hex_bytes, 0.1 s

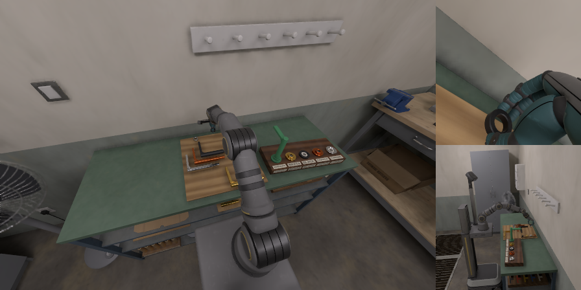R -30 593 682, 0 100 -2, -1 2 100, 25, tips 12 19 104, 19 56 106, 3 56 105. Base. Camera 688, 0 73 68, 100 0 0

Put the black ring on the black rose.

70A80D7608188048AEE09800800800800800800800800800800800800
